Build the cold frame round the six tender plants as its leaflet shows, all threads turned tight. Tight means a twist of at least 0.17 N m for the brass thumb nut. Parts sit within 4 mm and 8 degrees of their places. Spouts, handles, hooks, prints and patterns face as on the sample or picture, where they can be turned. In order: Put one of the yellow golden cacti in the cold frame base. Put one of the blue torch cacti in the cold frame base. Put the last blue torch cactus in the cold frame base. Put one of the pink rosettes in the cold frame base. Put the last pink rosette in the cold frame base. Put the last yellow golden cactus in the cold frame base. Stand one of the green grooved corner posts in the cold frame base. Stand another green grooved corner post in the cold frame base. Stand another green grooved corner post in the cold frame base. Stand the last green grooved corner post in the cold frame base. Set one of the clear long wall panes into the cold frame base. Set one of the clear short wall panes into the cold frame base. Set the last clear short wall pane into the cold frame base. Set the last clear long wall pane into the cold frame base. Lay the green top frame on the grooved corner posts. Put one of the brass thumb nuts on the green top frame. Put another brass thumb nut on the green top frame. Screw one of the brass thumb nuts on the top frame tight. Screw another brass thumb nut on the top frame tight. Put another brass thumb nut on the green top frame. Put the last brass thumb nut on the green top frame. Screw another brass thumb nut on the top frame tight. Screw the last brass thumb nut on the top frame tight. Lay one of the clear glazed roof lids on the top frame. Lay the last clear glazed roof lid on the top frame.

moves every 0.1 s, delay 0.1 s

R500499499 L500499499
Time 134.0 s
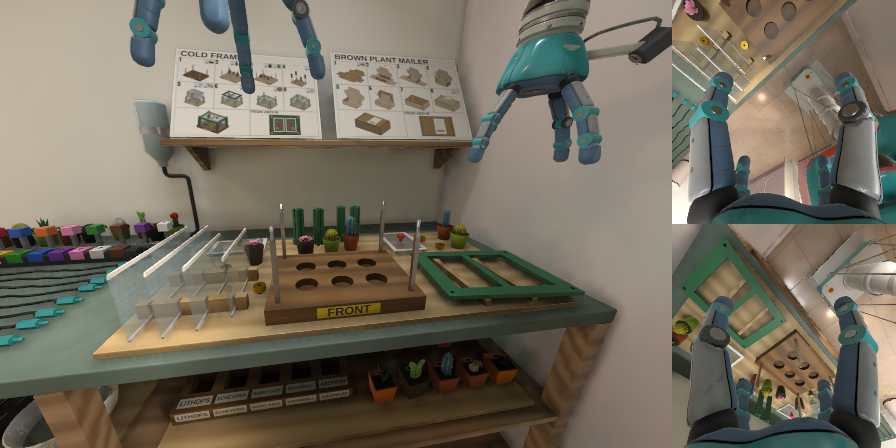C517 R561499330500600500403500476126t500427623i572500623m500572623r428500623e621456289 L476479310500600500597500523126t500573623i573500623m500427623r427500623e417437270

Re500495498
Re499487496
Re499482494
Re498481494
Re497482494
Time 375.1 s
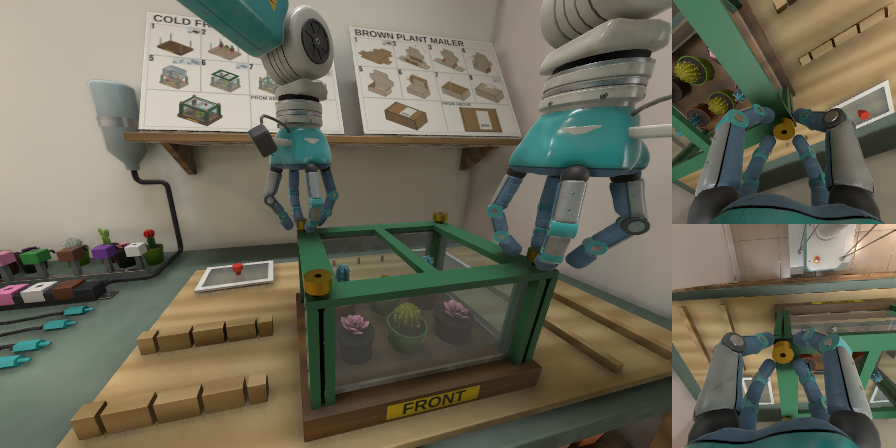C517 R551522302500600500414500551033t500477623i523500623m500523624r476500623e618444287 L486523331500600500412500452033t500523623i523500623m500477623r477500623e443448276

R500499499500488500500
hold
hold
R500498499500504500500t500504500i495500500m500495500r504500500 L500498499500504500500t500496500i496500500m500503500r505500500
R500498499500507500500t500505500m500494500 L500498499500507500500t500495500i495500500m500504500
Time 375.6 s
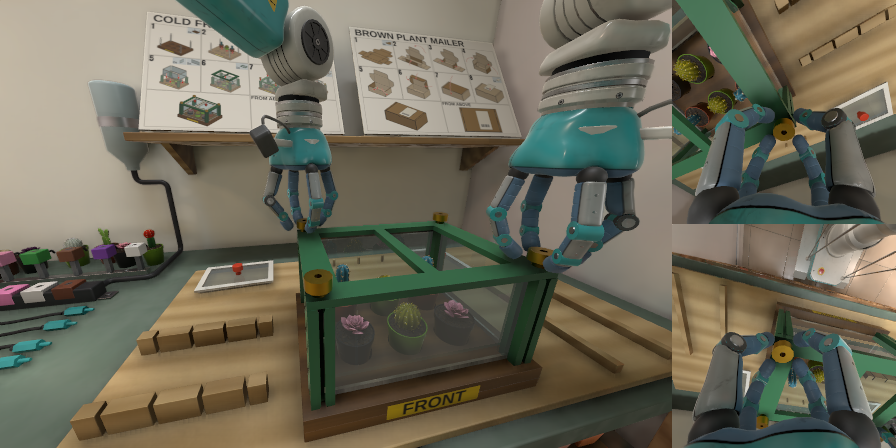C517 R551522302500600500406500534033t500477623i523500623m500523624r477500623e618444287 L486523331500600500412500453032t500523623i523500623m500477623r477500623e444448276

R500499500500508500500t500505500i494500500m500494500r505500500 L500498500500508500500r506500500
R500499500500509500500t500505500i494500500m500494500r505500500 L500499500501509500500t500495500i495500500m500504500r506500500
R500499499500515500500t500505500i494500500m500494500r505500500 L500499499501515500500t500495500i495500500m500504500r506500500
R500499499500523500500t500500499i494500499m500494499r505500500e499496499 L500499499500523500500t500495500i495500500m500504500r506500499
R500499499500537500500t500502499i497500498m500497498r502500499 L501499499499537500500t500501500i499500500m500504500r501500499
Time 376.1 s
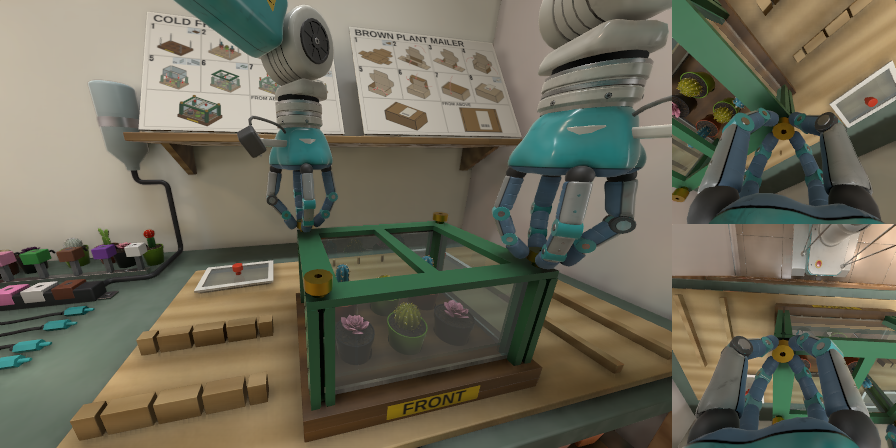C517 R551522302500600499413501550020t500482624i516500624m500516624r482500623e618444287 L486523331500600500405500469021t500517623i517500623m500482623r483500624e443449277

R500499499500550500500t500506497i492500496m500491495r507500496 L501499499500549500500t500497498i495500498m500504498r507500497
R501499499500556500500t500511495i487500493m500486492r513500493e499497499 L501499499500555500500t500493496i490500495m500509495r513500494
R500499499500558500500t500512495i485500492m500484492r516500492 L500499499500557500500t500488494i485500492m500513493r518500491
R500498498501558500500t500511495i485500492m500484492r515500493 L500498498500557500500t500492496i489500494m500508496r512500494
R500498498501558500500e498495499 L500498498500557500500t500493497i490500495
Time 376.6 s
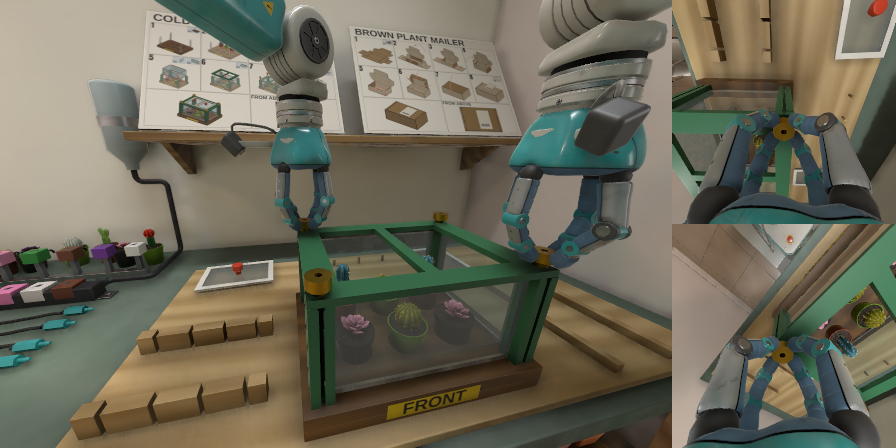C517 R551522302500600499495501600017t500484623i514500623m500514623r483500623e617442287 L486523331500600500421500562017t500515623i515500623m500484622r485500623e440452278

R500498498500558500500 L501498498500557499500t500492497i489500495m500509496r513500494
R500498498500558500500 L500498498500557499500t500493497i490500495m500508496r512500494
R500498498500558500500e497497500 L500498498500557500500
R499498498500558500500 L500498498501557500500
R499498498500558500500e498494499 L500498498500557500500
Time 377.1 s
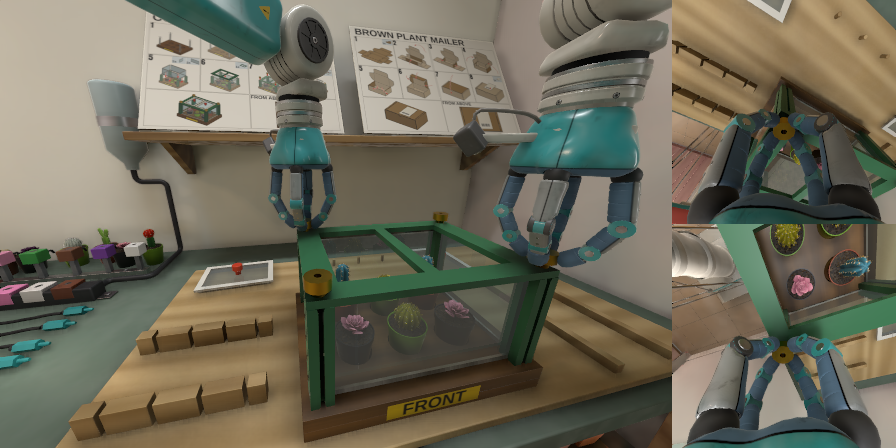C517 R552522302501600499585500552017t500484623i514500623m500515623r484500623e617441286 L486523331500600500515500599018t500515623i516500623m500484622r485500623e438456279

R499498498501558500500 L500498498500557500500t500492496i488501494m500509496r513501494
R498498498501558500500 L500498498500557500500r512501494
R498498498500558500500e498496500 L500498498500557499500i489501495m500508497r511501495
R498498498500558501500 L500498498500557500500i488501494m500509496r513501494
R498498498501558500500e498494499 L500498498500557500500t500491495i486501493m500511494r514501493
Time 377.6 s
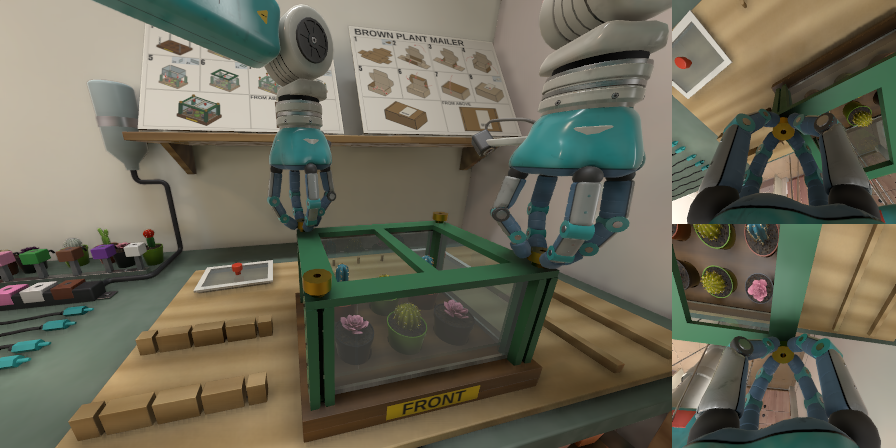C517 R552522302501600499587499450017t500484623i514500623m500515623r484500623e616439286 L486523331500600500593500536018t500515623i516500623m500484623r485500623e436459280

R498498499501558500500 L500498498500557500500t500492496i488501494m500510495r513501494
R498498499500557500500 L500498499500557499500t500491496i486501493m500511494r514501493
R498498499500557500500e496494500 L500498499500557500500t500490495i485501492m500513494r516501492
R498498499501558500500 L500498499500557500500t500492496i487501494m500511495r513501494
R498498500501558500500 L500498499500557500500t500493497i490501495m500508496r511501495
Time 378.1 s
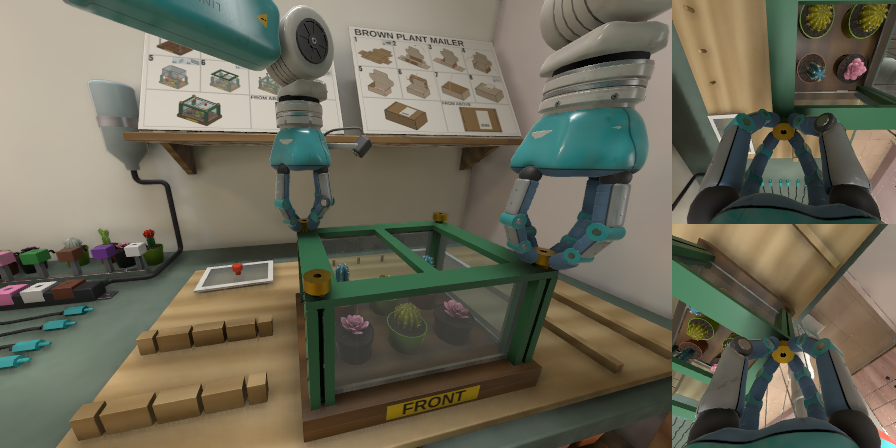C517 R552522302501600499498499400017t500484623i515500623m500515623r484500623e614437286 L486523331500600500577500436017t500515623i515500623m500484622r485500623e435462280

R498498500501558500500e496494499 L501498499500557500500i490501495r511501495
R499498500500558500500 L501498499500558500500i490501495r512501494
R499498500500558500500 L500498499500558499500i489501495m500509496r513501494
R499498500501558500500e496493499 L501498499500557499500t500491496i488501494m500511495r514501493
R499498500501554500500 L501498499500553500500t500492496i489501495m500509496r513501494
